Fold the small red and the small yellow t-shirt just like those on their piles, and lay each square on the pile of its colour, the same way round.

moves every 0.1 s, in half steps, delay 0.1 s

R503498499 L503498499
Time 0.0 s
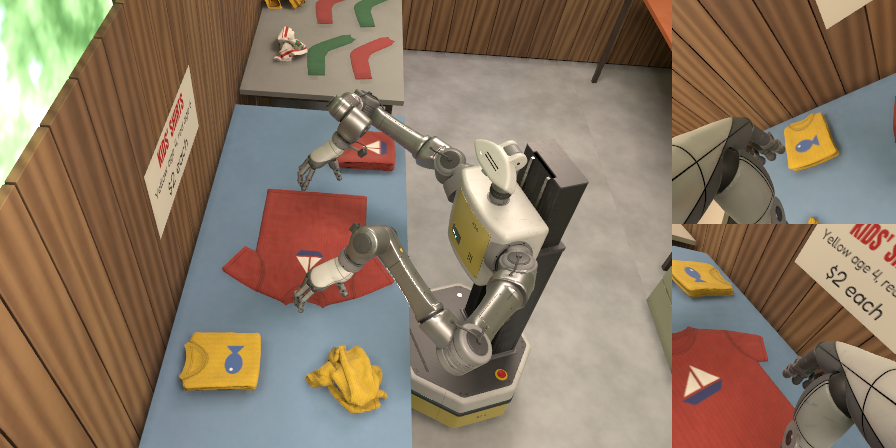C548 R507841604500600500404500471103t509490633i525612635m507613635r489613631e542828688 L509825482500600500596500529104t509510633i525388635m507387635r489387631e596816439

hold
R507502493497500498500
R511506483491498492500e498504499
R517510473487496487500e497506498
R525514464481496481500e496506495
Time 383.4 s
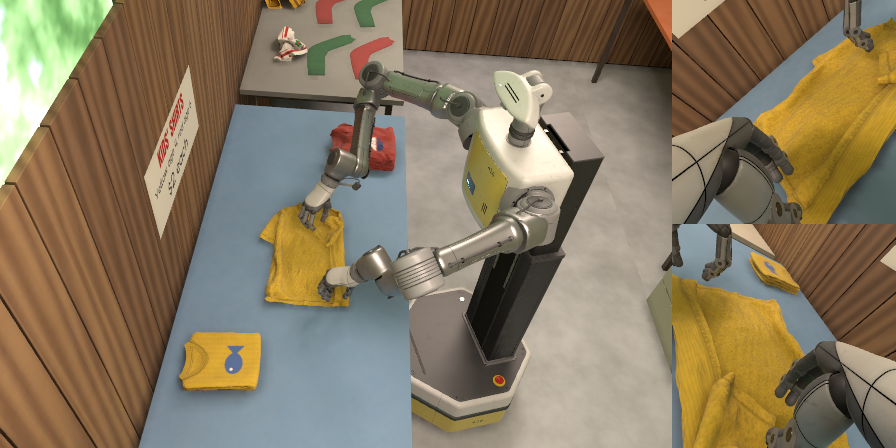C548 R505886598500600499426500433034t515526634i525576635m507576636r488576631e553805693 L521887526501600499598499481031t515473634i525425635m506425635r488425632e563775459

R504536498 L503534499e510558485
R503524499 L503524499e506544490
R502510501 Le506522494
L503502499
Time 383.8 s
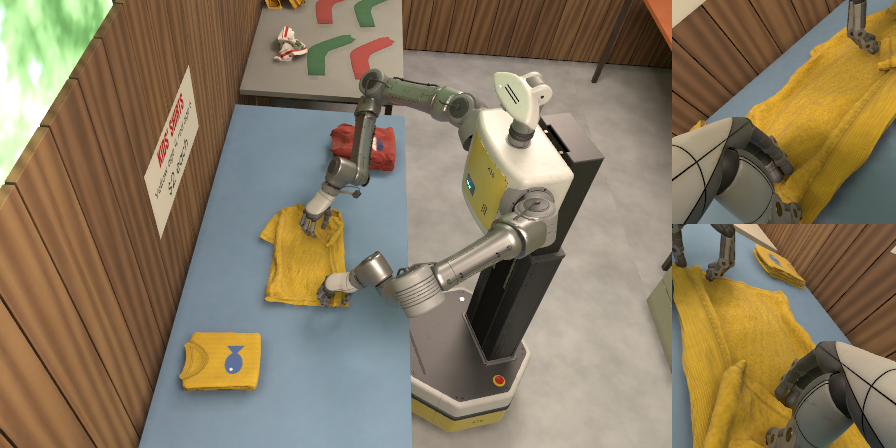C548 R505892598500600500426500433033t515526634i525576635m507576636r488576631e554810692 L521892526500600499598500481031t515473634i525425635m506425635r488425632e565783457

Rt500499500
R503502499
hold
hold
R501498498
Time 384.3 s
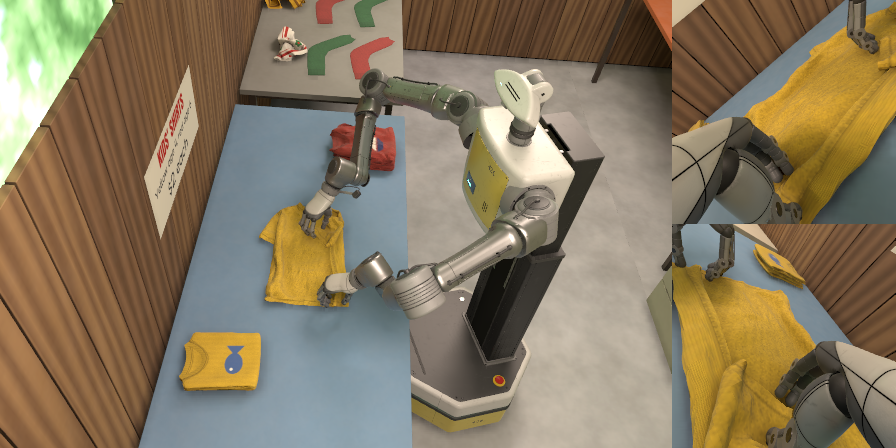C548 R505892598500600499426500433034t515526634i525576635m507576636r488576631e554810692 L521893526500600500598500481031t515473634i525425635m506425635r488425632e565784457

R500498500 L502496497
hold
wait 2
R501500498t500500501 L502500501
R503502499i500499501m500498500r500498500 Lt500498500i500502500m500502500r500502500
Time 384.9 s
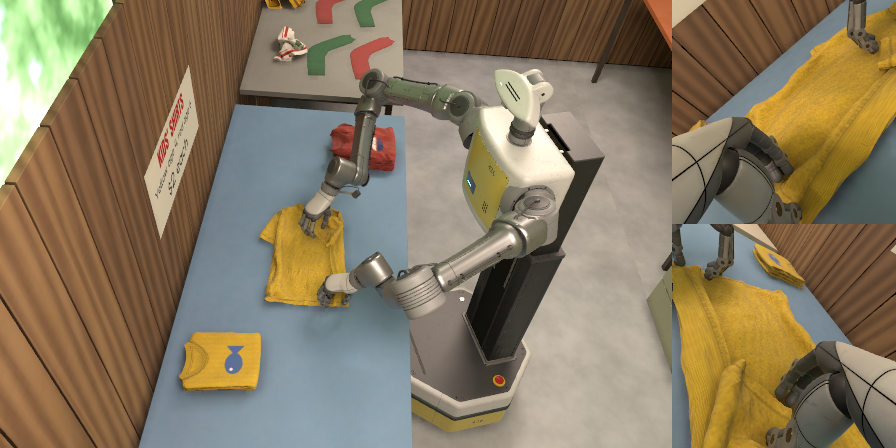C548 R505892598500600499426500433034t514526634i525576635m507576636r488576631e554809692 L521892526500600500598500481031t515473634i525425635m506425635r488425632e565784457

R504502500t500501500m500499500r500497500 L504500498t501493499i500503500r500505500
R505502503t502519495i499490498m500493498r500494500 L507500497t502479494i499511497m500505498r500506500
R507502504t504536487i498479493m500488496r500494500 L508498498t504465486i498520493m500510496r500505500
R507500504t506545479i497474490m499485495 L507498500t505460480i498524491m500513495r500504500
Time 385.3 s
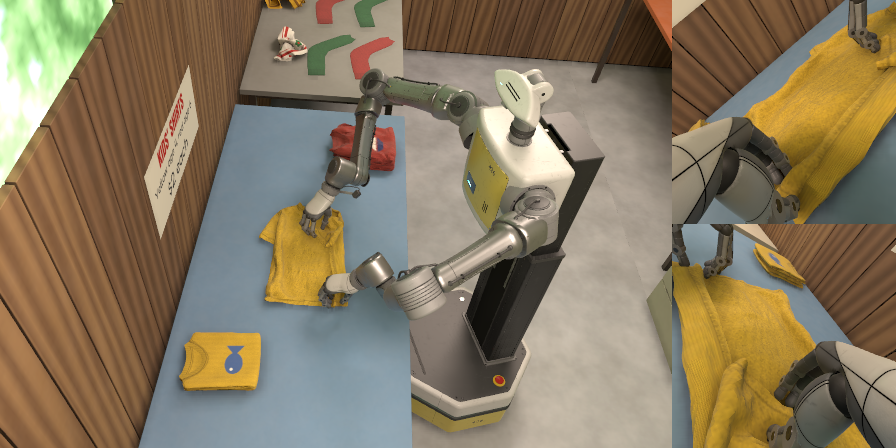C548 R505893598500600500426500433021t516534633i524571635m507572635r488572631e554810692 L522893526500600500598500481013t517461632i524433634m506429634r489430632e565784456

R506498502t503532483i498481492m499488496r500496500 L506498499t503473485m500511497r500503500
R506498502t502525486i498483493m500491497r500496500 L508498498t502475486i498518493m500507498r500503500
R507498504t502525486i499481493m500491497r500496500 L508498498t502475486i496520492m500506499r500504500
R507498504t502526486i499480492m500490497r500496500 L507500497t502475486i496521492m499507498r500504500
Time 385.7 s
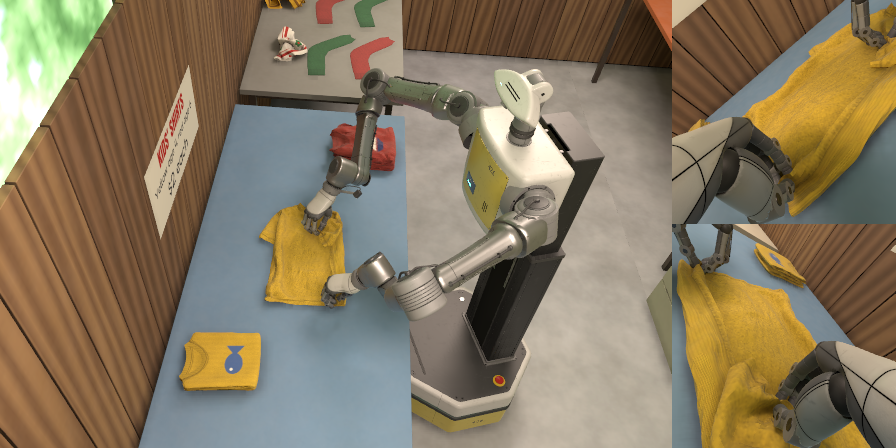C548 R506893599500600499426500433000t519550628i523565633m506564633r488566631e555810693 L523892526500600500598500481000t519449628i525436634m507438632r489434632e566784456

R508498503t503526485i498478491m499489496r500496500 L507500497t503474485i497522491m499508498r500504500
R508498503t503527485i496478491m500487496r500496500 L508498498t503473484i498525489m499509497r500504500
R507498504t503527484i496477490m500487495r500497500 L508498498t503473484m500509497
R505498503t503527484i498475489r500498500 L509498496t503474484i493524489r500503500
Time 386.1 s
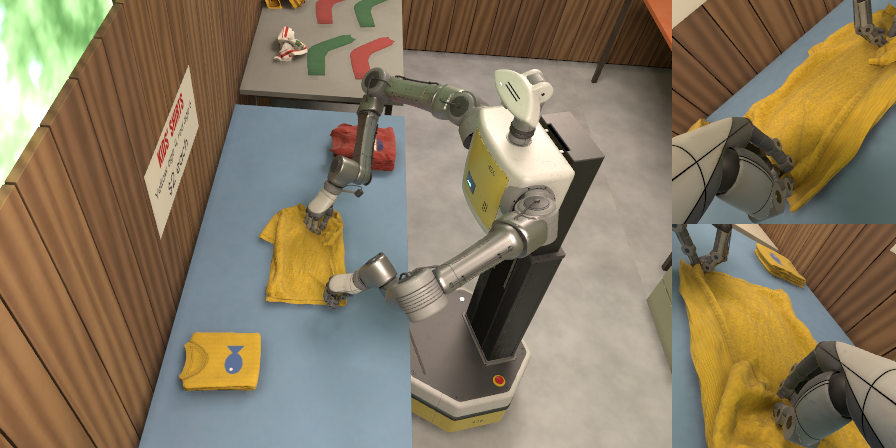C548 R508893600500600499426500433000t519551629i523565635m507562634r488561631e556809694 L524893525500600500598500481000t520446628i524434635m506441632r489439632e566784455

R506498502t503528484i498474489m499488495r500498500 Lt502474485i497527488m500508497
Rt503528484r500498500 L506498499t502475485i497528488
Rt503528483m499487494r500498500 Lt502475485m500509496r500502500
Rt503529483m499485494r500497500 Lt503474484i494528488m500510496
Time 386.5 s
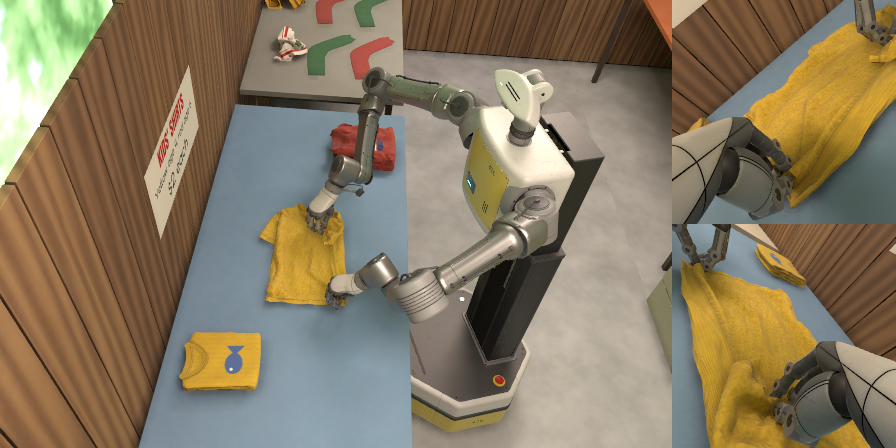C548 R508893601500600499426500433000t519552629i530561634m506562635r488559631e557809695 L525892525500600500598500481000t520445628i527435636m506441633r489441632e567784455

Rt503529482 Lt503474483i493528487
Rt503530482i490477490 Lt503473483i494529487r500501500
Rt503530482r500499500 Lt503473483m500510495r500501500
Rt504530481m500486493r500499500 Lt503473483
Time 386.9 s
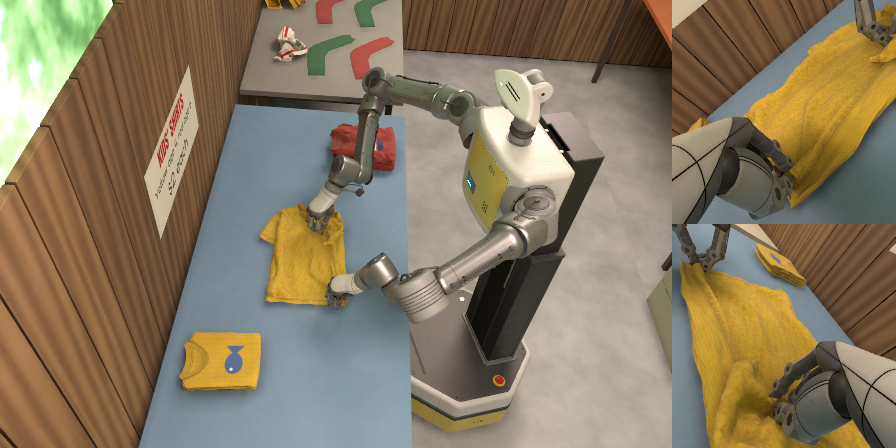C548 R508893601500600499426500433000t519552630i530561635m505561635r488556631e557809695 L525892525500600500598500481000t520445629i526435636m506442634r489443632e567784455

Rt504531480i491475488m500485492r500498500 Lt503472482i494530486r500501500
Rt504531481 Lt503472482m500511495
R502492501t504531481m501485493 L501494498t503472482
R498474503500502500500t504530480i493472486 L496484500t503472482
R496460502500504500500t504530480 L493478500t503472482r500501500
